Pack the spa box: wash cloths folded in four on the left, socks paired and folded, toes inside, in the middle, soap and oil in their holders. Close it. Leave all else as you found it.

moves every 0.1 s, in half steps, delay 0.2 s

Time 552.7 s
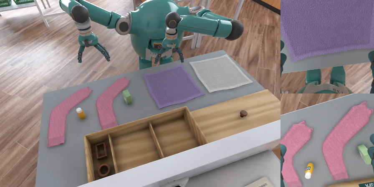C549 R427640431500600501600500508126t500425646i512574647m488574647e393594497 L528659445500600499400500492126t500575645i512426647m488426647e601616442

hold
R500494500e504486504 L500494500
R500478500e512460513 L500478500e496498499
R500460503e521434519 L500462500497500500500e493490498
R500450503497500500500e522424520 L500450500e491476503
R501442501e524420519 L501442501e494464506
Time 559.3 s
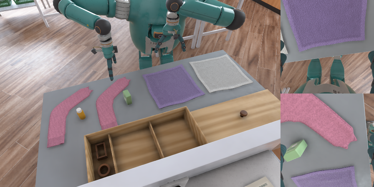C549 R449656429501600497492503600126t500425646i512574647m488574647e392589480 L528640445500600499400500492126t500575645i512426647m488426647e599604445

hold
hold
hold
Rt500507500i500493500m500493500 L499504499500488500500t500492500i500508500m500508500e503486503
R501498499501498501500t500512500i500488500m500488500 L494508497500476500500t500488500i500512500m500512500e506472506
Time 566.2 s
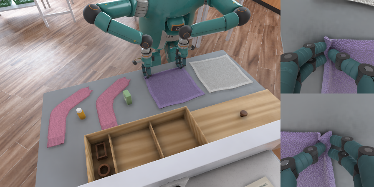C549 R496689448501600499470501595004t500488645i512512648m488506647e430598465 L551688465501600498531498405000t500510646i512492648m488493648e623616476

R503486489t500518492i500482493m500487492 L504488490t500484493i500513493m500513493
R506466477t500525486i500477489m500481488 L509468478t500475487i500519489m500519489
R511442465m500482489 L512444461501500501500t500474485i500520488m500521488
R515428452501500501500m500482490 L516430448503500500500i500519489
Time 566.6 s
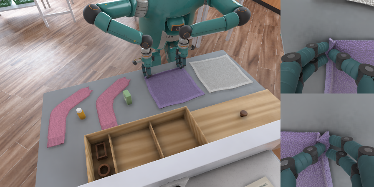C549 R496687446501600499470501595000t500489645i512510647m488503646e430597465 L551686464501600499531499405000t500510645i512495647m488495647e624615476

R521432435t500523487 L521432432m500520489
R525444423e537482472 L525444420
R527460413503500500500 L529460409501500501500
R530476407 L529476406
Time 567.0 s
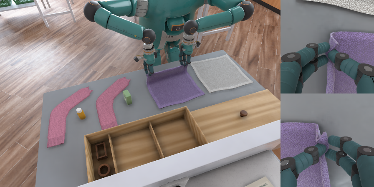C549 R500673434500600499470501595000t500490644i512509647m488503646e435593462 L555672452500600500531500405000t500509645i512496647m488495647e625608477

R531500406 L530500404
R530522407 L527522404497502500500
R527538416e559524460 L526540414
R524546427e557526464 L523548425496500501500
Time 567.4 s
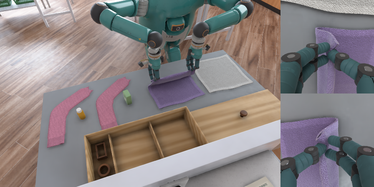C549 R507669414500600501469499595000t500490644i512509647m488503646e447595453 L562669431500600501530501405000t500509645i512496647m488495647e620609476

R519552442e546530473 L518554441
R514554456e541528477 L514554454
R509548469e530530482 L509550466
R506538477e521526488 L506542477
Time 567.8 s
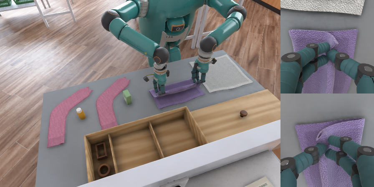C549 R511680400500600501469499595000t500490644i512509647m488503646e458601446 L567679416499600500530500405000t500509645i512496647m488495647e613616474

R504522487 L504522487
R501506496 L501506496
hold
hold
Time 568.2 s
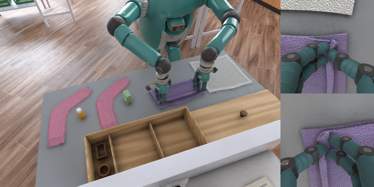C549 R513686395500600500469500595000t500490644i512509647m488503646e461605444 L568686412499600499530499405000t500509645i512496647m488495647e610619474

hold
Rt500522488m500483491 Lt500476486i500518490
Rt500514492i500487493m500491494 Lt500484491i500510494m500511493
Rt500498499i500503498m500508499 Lt500502498i500493498m500494498
Rt500486501i500513500m500519501 Lt500515501i500482500m500482500
Rt500484502i500513499m500521501 Lt500518501i500480500m500481500
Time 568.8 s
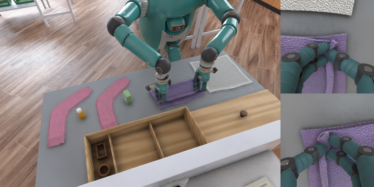C549 R513686396500600500469500595000t500490644i512510647m488503646e461605445 L568686412499600499530499405000t500509645i512495646m488495647e610619474

Rt500486501i500512500 Lt500516502m500483501
Rt500494500i500506500m500507500 Lt500506500i500492500m500493500
Rt500499500i500502500 Lt500501500i500498501
R501498499 L499498499
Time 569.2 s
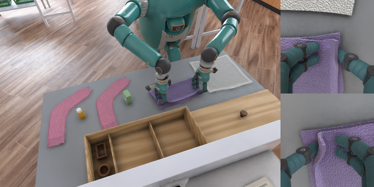C549 R513686396500600500469500595032t500475645i512523646m488523646e461605445 L568686412499600499530499405032t500525646i512477646m488476646e610619474

R502488493 L502486493t500497499i500501500m500502500
R504472487 L504470487499498499500t500493498i500504499m500505499
R510446490 L510444490t500491498i500505499m500506499
R517428503 L518426502t500502501i500499501m500499501
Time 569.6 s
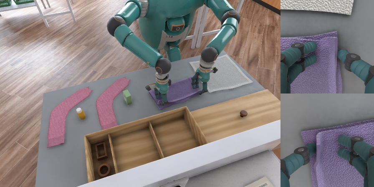C549 R513684395500600500469500595032t500475645i512524646m488524646e462604444 L568684411499600499530499405031t500524645i512476646m488476646e609617473

R536434532499502501500 L543434530500502500500m500497501
R555454560e506464506 L567454561i500497501
R566468578501502501500e516468502 L583468578500502500500
R572474583501504499500e516472502 L589474584500504500500
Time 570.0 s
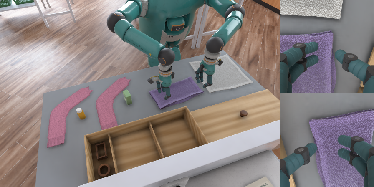C549 R517672396500600500470500595032t500475645i512524646m488524646e462599445 L573672413500600498530498405027t500522645i512477647m488478647e616611475

R572476586 L589476586e612474561
R571476588501502501500 L589478586503502500500
R572472586500502500500 L588474585503502500500
R572480586501504499500 L589480586503504500500
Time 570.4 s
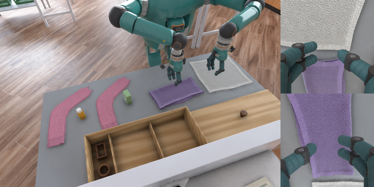C549 R534665416500600500472500596032t500475645i512524646m488524646e468591445 L594665433500600497528497404031t500525646i512476647m488476647e648604490

R573476585 L588476585503504500500
R572476586500502500500 L588476585
R572476586501502501500 L588476585503502500500
R572476586503504500500 L588476585501504499500
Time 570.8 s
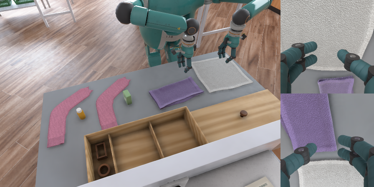C549 R550660435500600500474500597032t500475645i512524646m488524646e479587445 L613660452500600499526499403031t500525646i512476647m488476647e666600509

R569478583e573468513 L585478582501504499500
R564478578500502500500e569464517 L578480575
R550482560e555478514 L563484559503502500500
R535490542501502499500 L543488542
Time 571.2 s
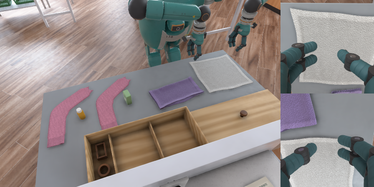C549 R565655454499600500476500597032t500475645i512524646m488524646e494581447 L631655470500600499524499403031t500525646i512476647m488476647e676596534

R518494519 L521494519
R506498506 L507498504
hold
L500500500
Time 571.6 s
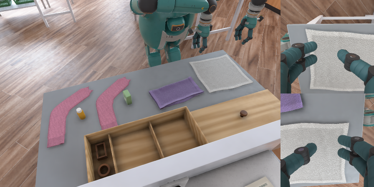C549 R572653462500600500477500597032t500475645i512524646m488524646e500580448 L639653478500600500523500403031t500525646i512476647m488476647e677595542

R500502500t500503500i500497500m500497500 L499502501t500497500i500504500m500503500
R500516508i500498500m500498500 L494516508t500494499i500505499m500504499
R502536520t500510497i500492498m500492498 L488536517t500498500i500503500m500502500
R502564534t500502500i500499500m500499500 L481562529t500493498i500506498m500506499
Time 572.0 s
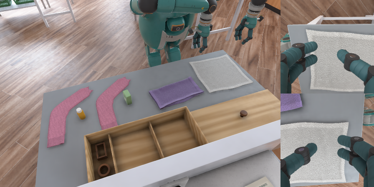C549 R572654462500600500477500597029t500477645i512523646m488523646e500581448 L639654478500600500523500403026t500522645i512479647m488478647e677595542

R503584544497500500500t500509497i500493498m500493498e533528496 L474582539497500500500t500500501i500500501m500501500e503512511
R505594548t500497501i500501501m500501501e540532498 L471592542i500499500e504512510
R505592545499500499500t500497501e541538499 L472590541t500503501e503508503
R501582533 L481580529i500499500e504526493
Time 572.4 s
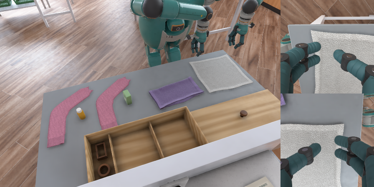C549 R573671471500600499477501597017t500484644i512518645m488518645e507587447 L634670486501600499523499403021t500520646i512481647m488481646e678598544

R501568518 L488566514e504532487
R501554507 L496556507
R501544501 L499544501
R499524499 L500524500
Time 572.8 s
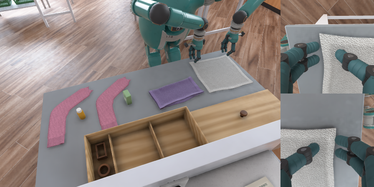C549 R573686476500600499477501597024t500479645i512520646m488520646e513595446 L631686490500600499523499403024t500521646i512480647m488480646e679603542

R500508500 L500508500
R500504500
Rt500500501
Rt500502501i500497500m500497500 Lt500498501i500503500m500502501
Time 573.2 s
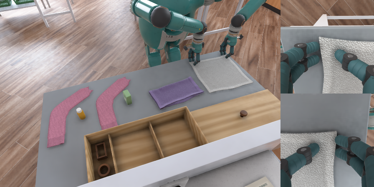C549 R573689476500600498477502597024t500479645i512520646m488520646e513597446 L631688490501600498523498403023t500520645i512480647m488480646e679604541

R500504497t500504500i500495500m500496500 L501504499t500496500i500505500m500504500
Rt500504500m500496500 L501504496i500505500
R500506494t500504500i500495500m500496500 L501506496t500496500i500505500m500505500
R500504494t500504500i500495500m500496500 L500504497t500496501i500505500m500505500
R500504494t500504500m500496500 L500504497t500497501i500505500m500505500
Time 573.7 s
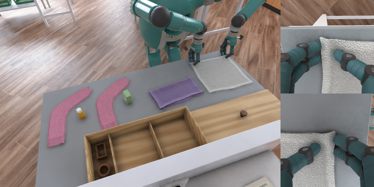C549 R573689475500600498477502597017t500482645i512516646m488516646e513597446 L631688489501600498523498403016t500517645i512484647m488484646e679604541

R501504496t500503501i500495500m500495500 L501504496t500496501i500505500m500505500
R501504496t500503501i500495500m500495500 Lt500496500i500505500m500505500
R500504494t500503501i500495500m500495500 L500504497t500496500i500505500m500505500
R500506494t500504500i500494499m500495500 L501506496t500496500i500506500m500505500
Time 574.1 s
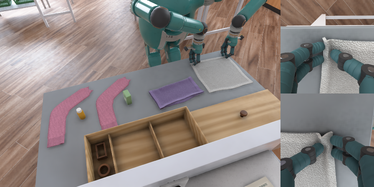C549 R573689474500600498477502597008t500487645i512512647m488512647e513597446 L631688488501600498523498403006t500512645i512490647m488489647e679605540

R500506494t500505500i500497499m500495500 L501504496t500496501i500506500m500505500
R500506494t500499500m500495500 Lt500501500i500507499m500506499
Rt500499500m500494500 L501506499i500508499m500507499
Rm500493500 Lt500496498i500506497m500505498
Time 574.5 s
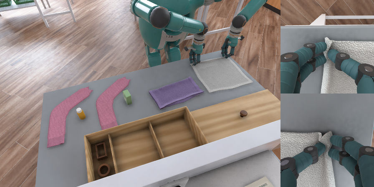C549 R574689473500600499477502597004t500489646i512513648m488507647e513597446 L631688487501600498523498403000t500509646i512492648m488492648e679605540

R500504494t500505499i500494498m500496498 L503504497t500485494i500512494m500511495
R502490487t500515494i500486494m500490494 L504490490t500476489i500518490m500517491
R505470479t500523488i500479490m500483489 L506468480t500474486i500521488m500520489
R508444465t500525486i500477489m500481489 L509444463
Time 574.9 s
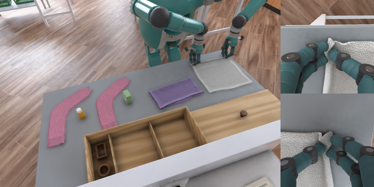C549 R574689473500600499477501597003t500489645i512513648m488504648e512597446 L631688487500600499523499403000t500509645i512495647m488495647e679605539

R509428452 L514430451
R514430434501500501500i500483492 L515432435503502500500
R517442423e484482501 L518442421e488488450
R519458410e494494500 L520458408
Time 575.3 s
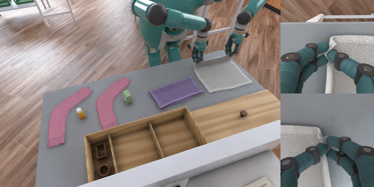C549 R576676464500600499477501597000t500492644i512507646m488504646e508592445 L634676478500600499523499403000t500508645i512495647m488495647e677602535

R522472404500500500500e504508499 L522472401500500500500
R522498401e514524497 L522498401
R523518403500500500500e524532499 L522518401500500500500
R520540414e530542499 L520540411
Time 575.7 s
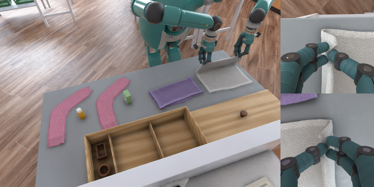C549 R580668444500600500477500597000t500492644i512507646m488504646e508593445 L638667458500600500522500403000t500508645i512495647m488495647e673602521

R518548424e532544502 L518548424
R514552439 L514552439
R511554454 L511554454
R509552466 L508552468
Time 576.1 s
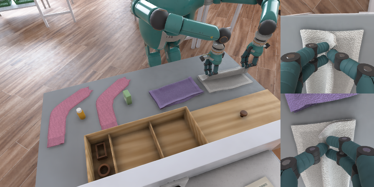C549 R584676426500600501477499597000t500492644i512507646m488504646e515602446 L642676440499600501522501403000t500508645i512495647m488495647e666609508

R508540476 L506542475
R504524487 L503524486
hold
R500502500
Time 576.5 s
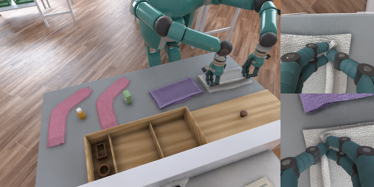C549 R586686420500600500477500597000t500492644i512507646m488504646e519610446 L644686433500600501522501402000t500508645i512495647m488495647e663614503

hold
hold
hold
Rt500520489i500486493m500484491 Lt500478487i500518490m500517490
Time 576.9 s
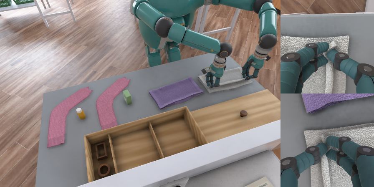C549 R586686419500600500477500597000t500492644i512507646m488504646e519610446 L644686433500600501522501402000t500508645i512495647m488495647e663614503

Rt500507495i500497497m500497496 Lt500492494i500505495m500504495
Rt500490500i500511500m500513500 Lt500509499i500489499m500488499
Rt500483501i500517501m500519500 Lt500517501i500482500m500482500
Rt500481502i500518502m500520501 Lt500519502i500481501m500481501
Rt500489501i500511501m500513500 Lt500512502i500488501m500488501
Ri500504500m500505500 Lt500504500i500495500m500495500
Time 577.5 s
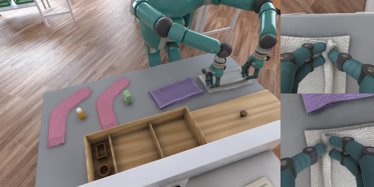C549 R586686419500600500477500597018t500481645i512517646m488516646e519610446 L644686433500600501522501402018t500518645i512483646m488483646e663614503

Li500499500
R500494497t500501500 L501496496t500499500
R502480490 L504484490m500501500
R499458484501504499500 L503464486497502500500
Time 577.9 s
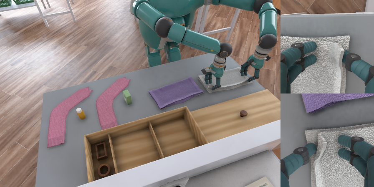C549 R586686419500600500477500597033t500474645i512524646m488525646e519610446 L644686433500600501522501403033t500525645i512476647m488475646e663614503

R493432487501508499500 L500440486497504500500
R472422491500522500500e469446494 L493428487500516500500
R443434499500546500500e439440486 L478436488500536500500
R421452504500562500500e417446483 L462450489500554500500
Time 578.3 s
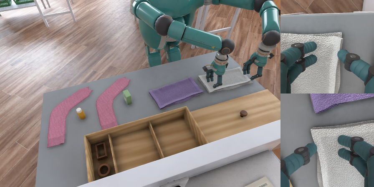C549 R585675417501600500482500598032t500475645i512524646m488525646e516602446 L644676430500600499520499402032t500525646i512476647m488476646e662610502

R412460507501568501500e407450490 L456460489500562500500
R414462508501568501500 L458466491500564500500
R414462508501570501500 L459468492499564499500
R414464508500570500500 L456470492499564499500
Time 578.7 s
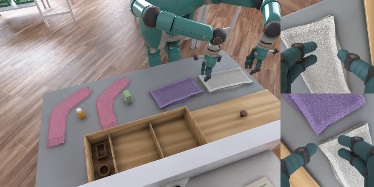C549 R568664417500600500528500596032t500475645i512524646m488525646e497591443 L636665428499600500479500402032t500525646i512476647m488476646e658606499

R412464507500570500500e419460514 L456470492500564500500
R415464507503568500500e426462518 L458470491500562500500
R419464508503564500500e426470521 L458468491500562500500
R429470507501556501500e437476522 L459470492500562500500
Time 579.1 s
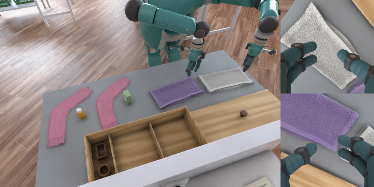C549 R549656419500600500572500569032t500475645i512524646m488525646e478583446 L627659426500600500436500423032t500525646i512476647m488476646e654604495

R449478505501542501500 L461470491500558500500
R469488502501526501500 L469478494500550500500
L477482494500536500500
L486488497500522500500
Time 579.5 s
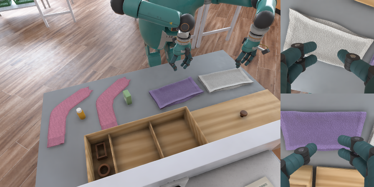C549 R536651421500600501592499538032t500475645i512524646m488525646e467579450 L618652424500600500409500458032t500525646i512476647m488476646e649601491

R500500500 L493496498500510500500
hold
R500500500 L500500500
hold
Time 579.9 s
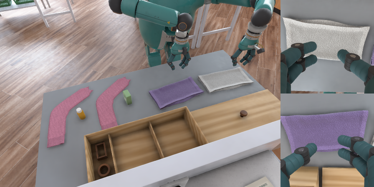C549 R535650421500600501593500536032t500475645i512524646m488525646e467579450 L616650424500600500404500472032t500525646i512476647m488476646e648601490

R500510497t500494500i500506500m500505500 L501510504t500506500i500494500m500494500
R499528490500498500500 L501528510
R499554482499494499500 L502552520
R499580473499492499500 L502578528500498503500
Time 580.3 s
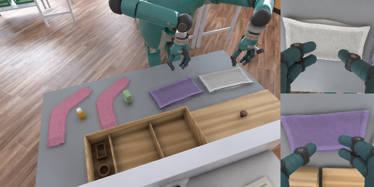C549 R535652420500600501593500536037t500473645i512527646m488527646e467579450 L616652424500600500404500472037t500527646i512473647m488474646e648601490

R498596469500492500500e517544481 L502596534e531538520
R499602467499492501500e520546481 L502598534500498500500e526536522
R499592473497494500500e517544483 L501590530
R499576484499496499500e514540486 L501576518
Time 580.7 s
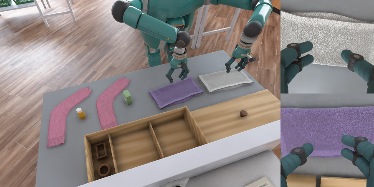C549 R534672413500600500591500542043t500469645i512530646m488529646e471590445 L616672431500600500404500471043t500531646i512470647m488471646e655610495

R499562493e512534489 L500564508
R500548497e507524493 L499548501
R500534500 L500534500
R500516500 L500516500
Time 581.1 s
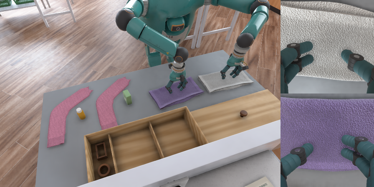C549 R534687411500600500590500544043t500469645i512530646m488529646e473597443 L616686434500600500404500471043t500531646i512470647m488470646e656617496

Rm500501501
hold
Rt500499501 Lm500499501
Rt500504501i500496501m500496501 Lt500495500i500505500m500504500
Rm500495500
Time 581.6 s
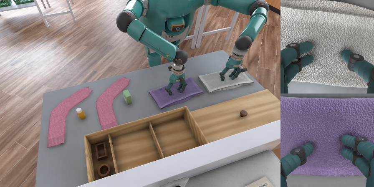C549 R534688411501600499590500544043t500469645i512530646m488529646e473598442 L616687434500600500404500470043t500531645i512470646m488470646e656617496

Rt500505500i500496500m500495500 Lt500495500m500505500
Rt500506500i500495500m500494500 Lt500495500i500505500m500504500
R497506500t500506500i500495500m500495500 Lt500495500i500505500m500504500
Rt500506500i500495500m500495500 Lt500495500m500504500
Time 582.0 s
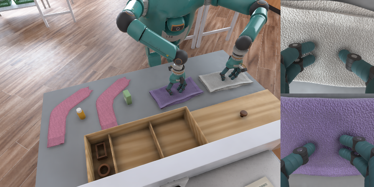C549 R534688411501600499590500544035t500473646i512526646m488525647e473598442 L616687434500600500404500470035t500526645i512473646m488474646e656617496

Rt500506500i500495500m500495500 Lt500495500i500504500m500504500
Rt500506500i500495500m500495500 Lt500495500i500504500
Rt500506500i500495500m500495500 Lt500495500i500504501m500504501
Rt500506500i500495500m500495500 Lt500495500i500504501
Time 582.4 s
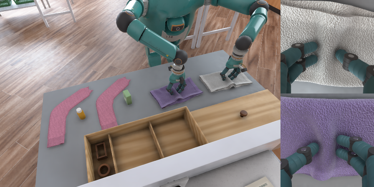C549 R534688411501600499590500544023t500480646i512521646m488520647e473598442 L616687434500600499404500470026t500521646i512478646m488478646e656617496

Rt500506500i500495500m500495500 Lt500495500i500504500m500504500
Rt500506499i500495500m500495500 Lt500495500i500505500m500505500
Rt500507499i500495500m500494499 Lt500495500i500506500m500505500
Rt500501499i500495500m500493499 Lt500495500
